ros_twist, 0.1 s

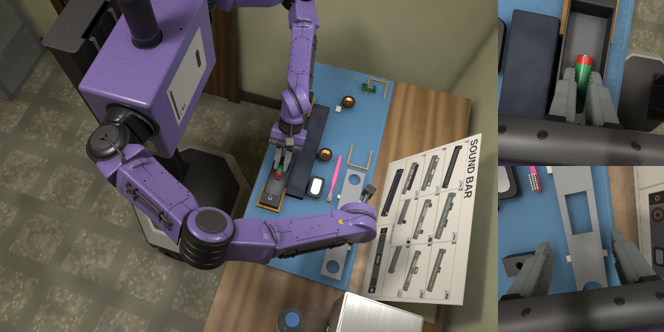R 599 -158 94, 0 28 -96, 100 0 0, 68. L 382 -14 44, 0 -51 -86, -100 1 0, 16. Base. Camera 486 -544 1160, -16 40 -90, 95 31 -2

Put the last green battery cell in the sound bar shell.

right_twist: {linear: {x: 0.000, y: 0.000, z: 0.000}, angular: {x: 0.00, y: 0.00, z: 0.00}}
right_gripper: {position: 0.068}
left_twist: {linear: {x: -0.001, y: 0.003, z: -0.016}, angular: {x: 0.26, y: -0.02, z: 0.00}}
left_gripper: {position: 0.000}
cmd_vel: {linear: {x: 0.000, y: 0.000}, angular: {z: 0.00}}
